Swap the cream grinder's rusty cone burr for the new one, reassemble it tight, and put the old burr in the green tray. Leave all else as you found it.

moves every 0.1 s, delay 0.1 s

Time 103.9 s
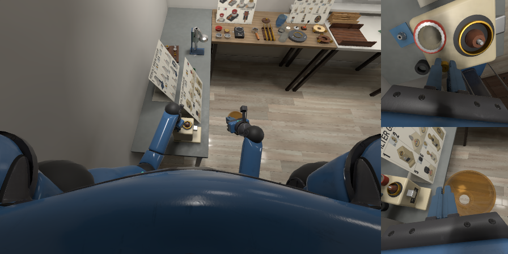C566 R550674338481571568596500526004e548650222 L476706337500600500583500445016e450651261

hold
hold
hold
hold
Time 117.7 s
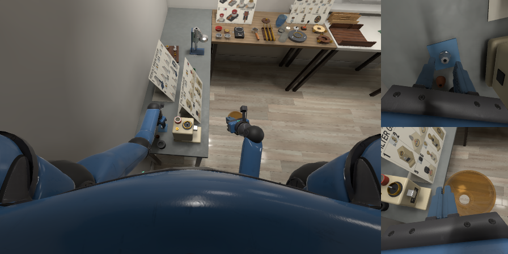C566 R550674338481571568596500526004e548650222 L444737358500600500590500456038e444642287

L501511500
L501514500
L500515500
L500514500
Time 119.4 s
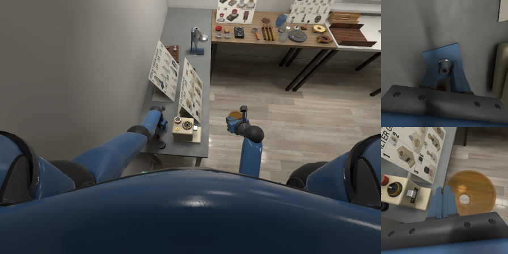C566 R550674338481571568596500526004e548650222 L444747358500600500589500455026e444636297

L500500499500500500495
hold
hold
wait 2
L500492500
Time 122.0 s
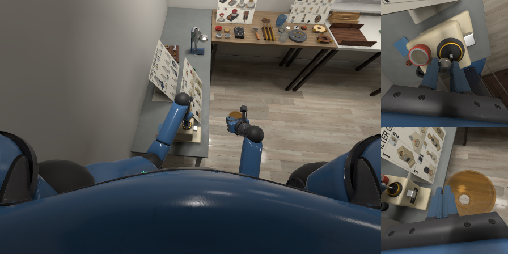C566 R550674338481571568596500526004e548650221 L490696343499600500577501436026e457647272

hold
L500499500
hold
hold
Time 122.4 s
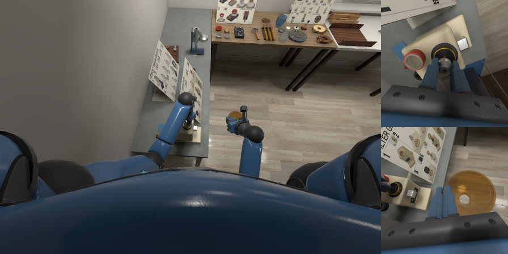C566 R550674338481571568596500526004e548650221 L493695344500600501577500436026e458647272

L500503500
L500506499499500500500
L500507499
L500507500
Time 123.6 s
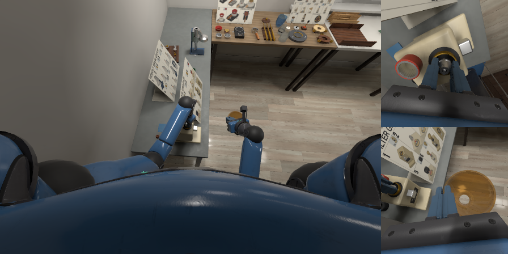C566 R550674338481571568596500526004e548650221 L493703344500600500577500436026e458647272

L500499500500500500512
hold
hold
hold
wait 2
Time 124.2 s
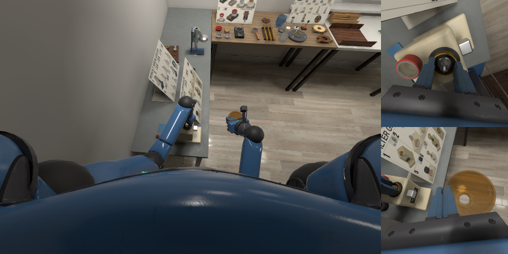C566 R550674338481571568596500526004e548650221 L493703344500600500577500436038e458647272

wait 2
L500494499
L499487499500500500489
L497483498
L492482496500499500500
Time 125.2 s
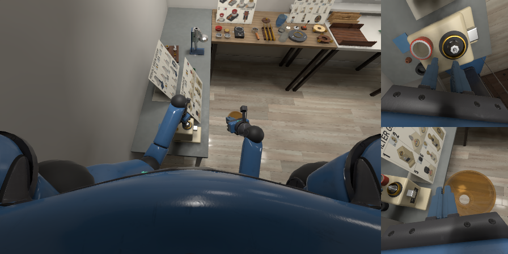C566 R550674338481571568596500526004e548650221 L483696340500600500580500440027e454649268

L482513492500496501500
L492512497500498501500
L498507499
hold
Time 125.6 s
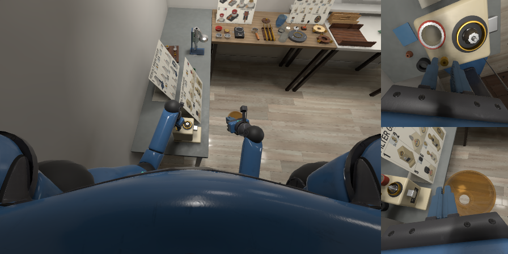C566 R550674338481571568596500526004e548650221 L476701337500600500583500444027e450651262

hold
hold
L499505500
L499509500
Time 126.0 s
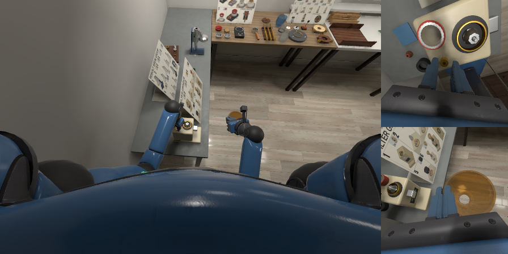C566 R550674338481571568596500526004e548650221 L476702337500600500583500444027e450651262

L500510500
L500509500
L500506500
hold
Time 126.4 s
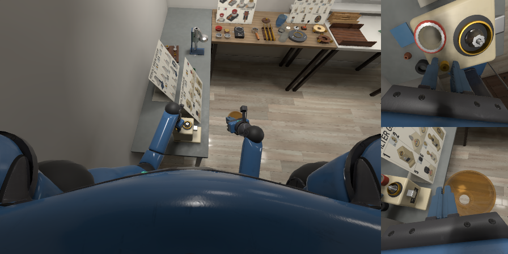C566 R550674338481571568596500526004e548650221 L476706337500600500583500444027e450651261

hold
L500499500500500500485
hold
hold
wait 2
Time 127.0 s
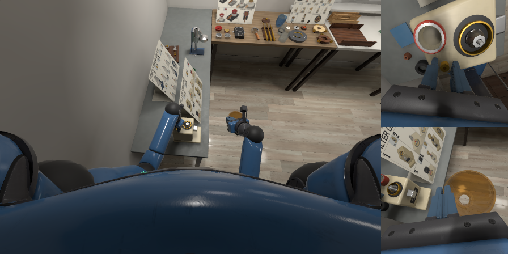C566 R550674338481571568596500526004e548650221 L476706337500600500583500444023e450651261

L500500499
hold
L500500500500500500496
L500500500
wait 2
L500492500
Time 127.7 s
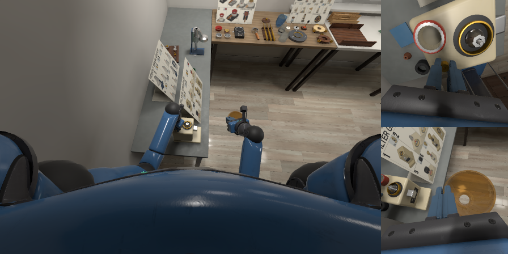C566 R550674338481571568596500526004e548650221 L476706337500600500583500444016e450651261

L502484501
L510479504500502500500
L519478508500504500500
L528484512500506500500
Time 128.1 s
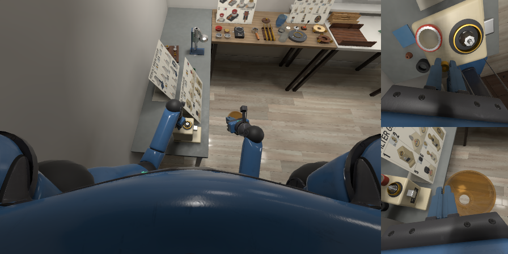C566 R550674338481571568596500526004e548650221 L480699338500600500582500443016e451651263

L532493514499506500500
L526498511500505500500
L517499507500503499500
L508500503
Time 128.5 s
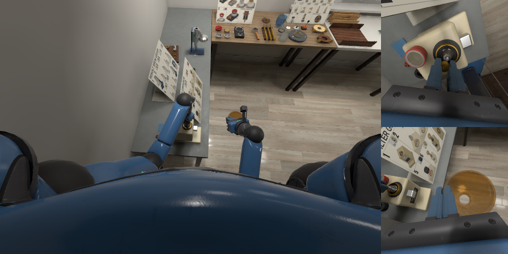C566 R550674338481571568596500526004e548650221 L491696343499600500577500436016e457648271

hold
hold
hold
L500504500
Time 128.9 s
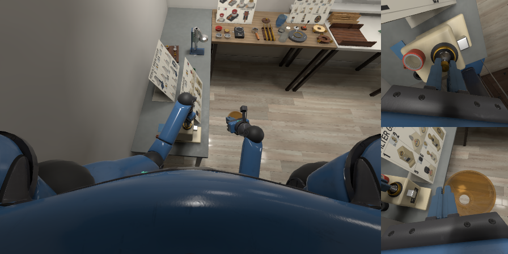C566 R550674338481571568596500526004e548650222 L492696344500600500577500436016e458647273

L500508500
L500508500
L500506500
hold
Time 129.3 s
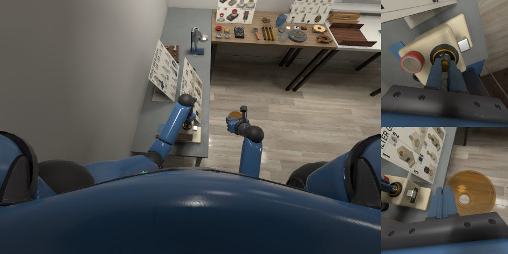C566 R550674338481571568596500526004e548650221 L492699344500600500577500436016e458647272

L500502499
hold
L500502499500501500500
hold
hold
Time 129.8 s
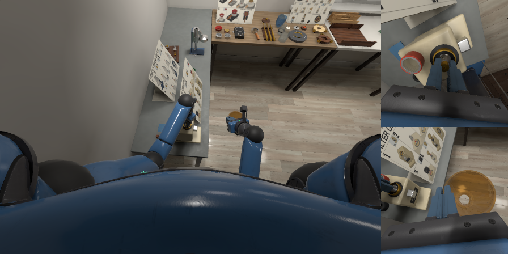C566 R550674338481571568596500526004e548650221 L493699344500600500577500436016e458647272

L499502499500523500500
L499502499500546500500
L499502499500553500500
L500502499500554500500
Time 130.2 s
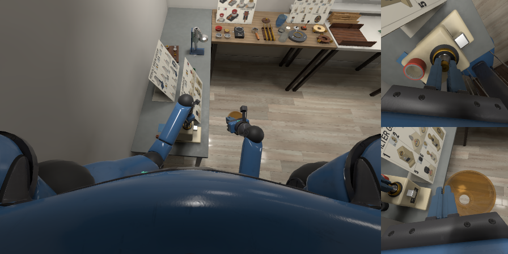C566 R550674338481571568596500526004e548650221 L492699344500600500550500414016e458647272

L500502499500554500500
L500502499500554500500
L500502499500555500500
L499502499500555500500
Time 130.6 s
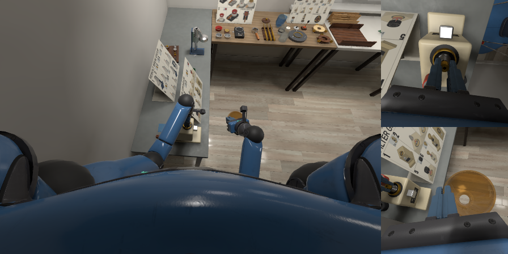C566 R550674338481571568596500526004e548650221 L493699344500600500471500404016e458647272

L499502499500554500500
L500502500500554500500
L500502500500555500500
L500502500500555500500
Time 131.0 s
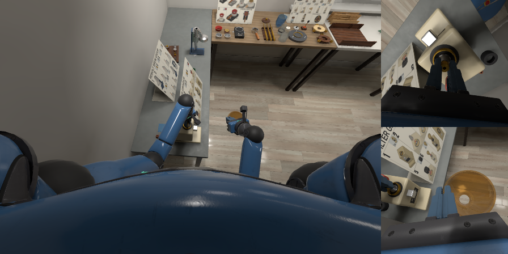C566 R550674338481571568596500526004e548650222 L492699344500600500410500456016e458647272

L500502500500554500500
L500502499500554500500
L500502499500555500500
L500502499500555500500
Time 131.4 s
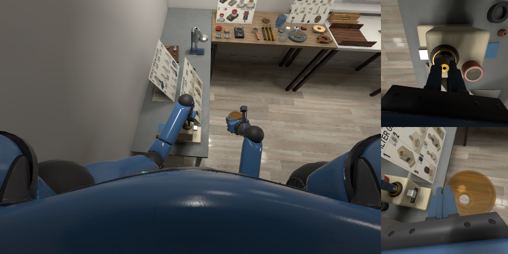C566 R550674338481571568596500526004e548650222 L492699344500600500411500546016e458647272

L500501500500554500500
L500501500500554500500
L500501500501555500500
L500501499501555500500
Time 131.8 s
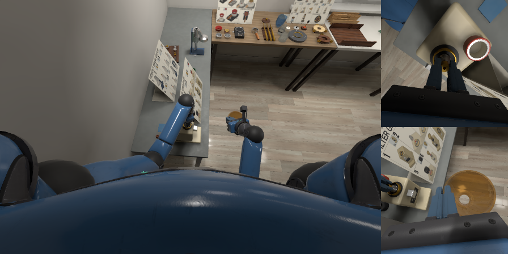C566 R550674338481571568596500526004e548650222 L492699344500600500474500597016e458647272

L500501499500554500500
L500501499500554500500
L500501499500555500500
L500501499500555500500
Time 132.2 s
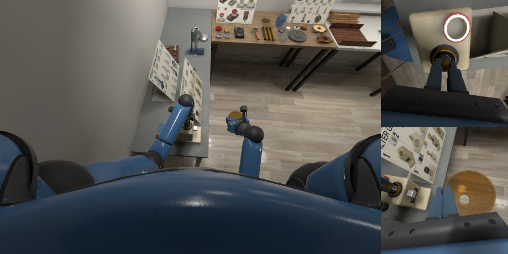C566 R550674338481571568596500526004e548650221 L492699344500600500554500584016e458647272

L500501499500554500500
L500501499500554500500
L500501499500555500500
L500501499500551500500
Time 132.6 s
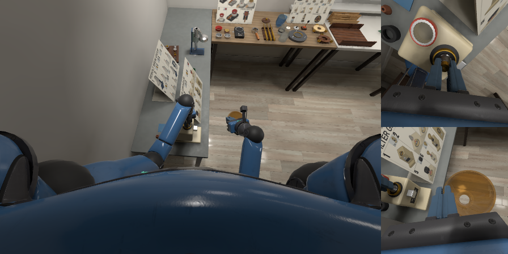C566 R550674338481571568596500526004e548650221 L492699344500600500596500528016e458647272

L500501499500531500500
L500501499500511500500
hold
hold
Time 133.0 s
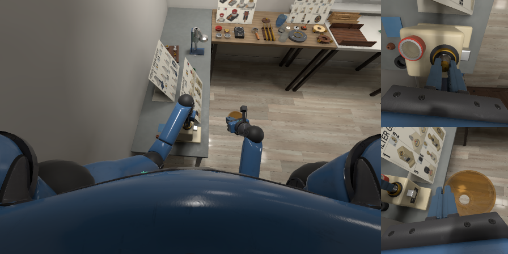C566 R550674338481571568596500526004e548650221 L492699344500600500598500479016e458647272

L500501499500500500511
hold
hold
hold
L500500500500496500500
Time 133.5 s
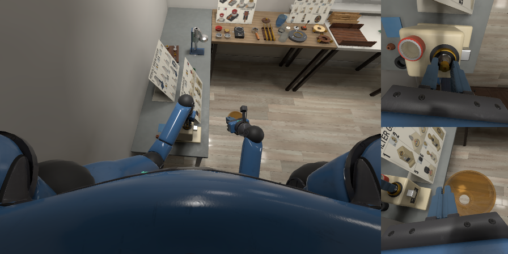C566 R550674338481571568596500526004e548650221 L492700344500600500598500479027e458647272

L500499500500478500500
L500499500500459500500
L500499500500451500500
L499500500500449500500
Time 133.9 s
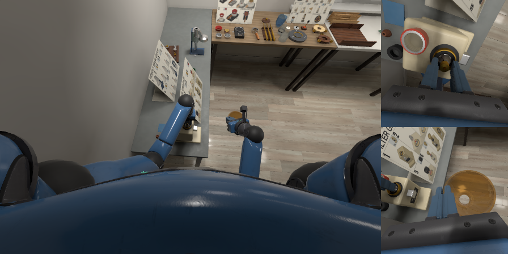C566 R550674338481571568596500526004e548650221 L492700344500600500599500512027e458647272

L499500500500449500500
L500500500500449500500
L500499500500449500500
L500499500500449500500
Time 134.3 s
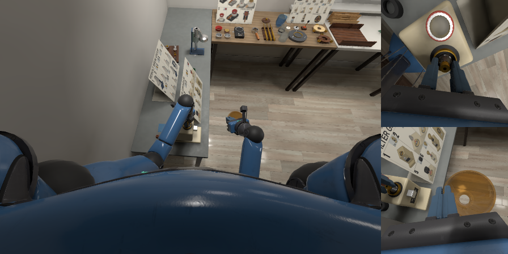C566 R550674338481571568596500526004e548650221 L492700344500600500562500578027e458647272

L500500500500449500500
L500500500500449500500
L500500500500449500500
L500500500500449500500
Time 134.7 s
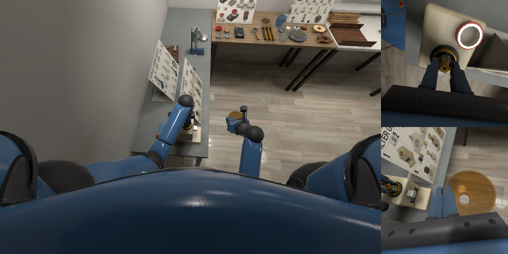C566 R550674338481571568596500526004e548650221 L492700344500600500489500599027e458647272

L500499499500449500500
L500499499500449500500
L500500500500449500500
L500500500500449499500
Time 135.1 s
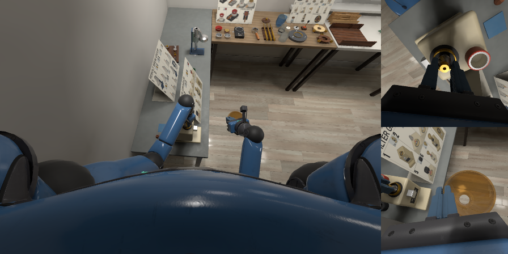C566 R550674338481571568596500526004e548650221 L492699344500600500422500562027e458648272

L500499500500449499500
L500500500500449500500
L500500500500449500500
L500499500500449500500
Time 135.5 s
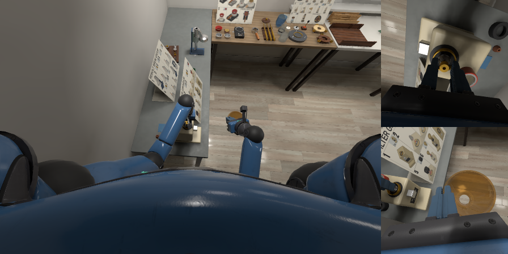C566 R550674338481571568596500526004e548650221 L492700344500600500402500479027e458647272

L500499500500449499500
L500500500500449499500
L500500499500449500500
L500499500500449500500
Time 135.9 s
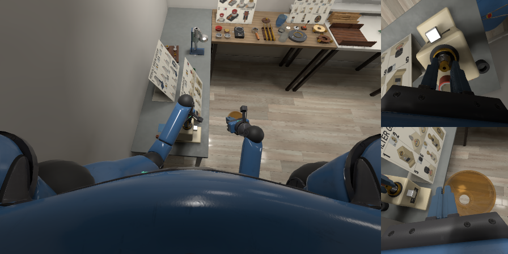C566 R550674338481571568596500526004e548650221 L492699344500600500438500422027e458647272

L500499500500449500500
L500500500500449500500
L500500500500449500500
L500500500500452500500
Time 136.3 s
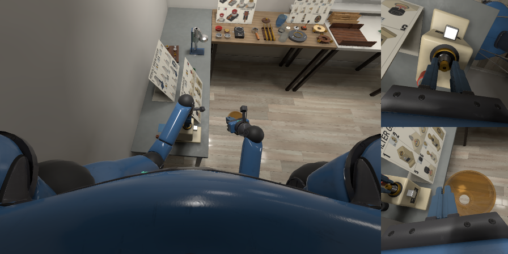C566 R550674338481571568596500526004e548650221 L492699344500600500521500402027e458647272

L500500499500470500500
hold
hold
L500499500500500500482
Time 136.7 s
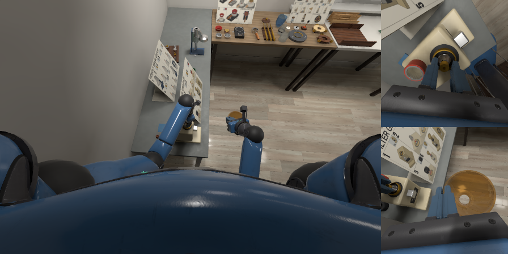C566 R550674338481571568596500526004e548650221 L492699344500600500555500416027e458647272

hold
hold
hold
hold
hold
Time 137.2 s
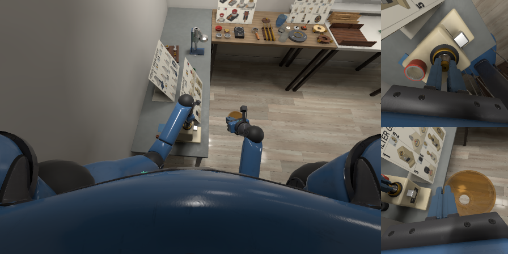C566 R550674338481571568596500526004e548650221 L492699344500600500555500416016e458647272

L500500500500504500493
L500500500500522500500
L500500500500541500500
L500500499500549500500
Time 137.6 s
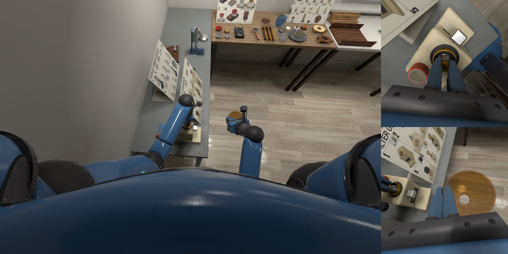C566 R550674338481571568596500526004e548650221 L492699344500600500525500403016e458647272

L500500499500551500500
L500500499500551500500
L500500499500551500500
L500500499500551500500
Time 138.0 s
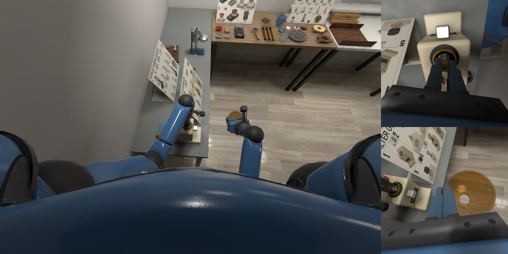C566 R550674338481571568596500526004e548650221 L492699344500600500449500414016e458647272

L500500499500551500500
L500500499500551500500
L500500499500551500500
L500500499500551500500
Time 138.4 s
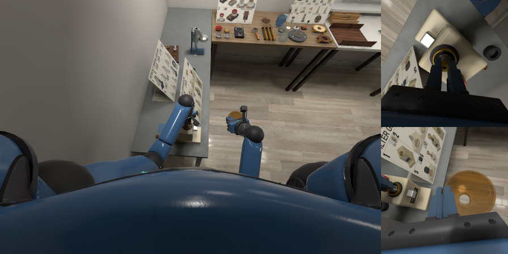C566 R550674338481571568596500526004e548650221 L492699344500600500406500466016e458647272

L500500499500551500500
L500500499500551500500
L500500499500552500500
L500500499500551500500
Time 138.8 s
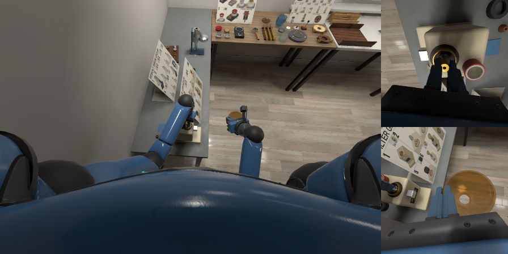C566 R550674338481571568596500526004e548650221 L492699344500600500414500551016e458647272

L500500499500551501500
L500500499500551501500
L500500499500551500500
L499500499500551500500
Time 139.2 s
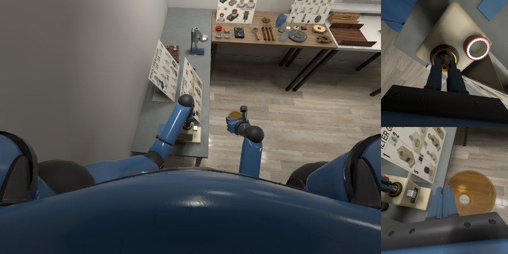C566 R550674338481571568596500526004e548650221 L493699344500600500466500594016e458647272

L499500499500551500500
L500500499500551500500
L500500499500551500500
L500500499500552500500
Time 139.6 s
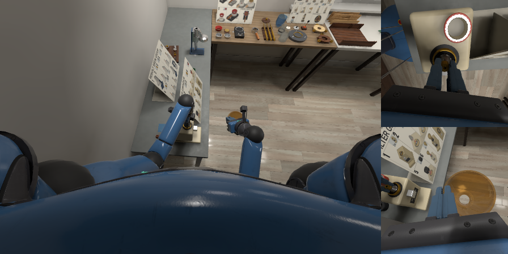C566 R550674338481571568596500526004e548650221 L492699344500600500542500591016e458647272

L500500499500551500500
L500500500500551500500
L500500500500551500500
L500500500501551500500
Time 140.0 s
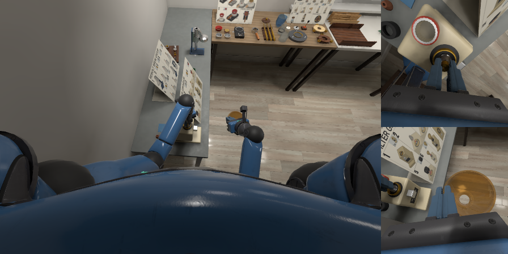C566 R550674338481571568596500526004e548650221 L492699344500600500594500534016e458647272

L500500500501548500500
L500500500500530500500
hold
hold
